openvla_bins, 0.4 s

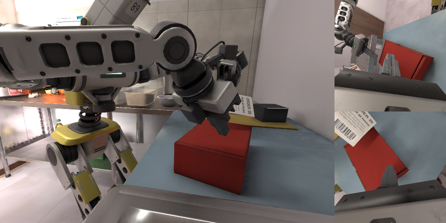R 119 37 352, 55 63 55, 59 18 -79, 0. L 147 -54 523, -58 66 -48, 18 68 72, 0. Base. Camera 249, 1 -97 -24

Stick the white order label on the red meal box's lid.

128 128 128 128 128 128 1 111 135 117 131 151 134 0 128 128 128
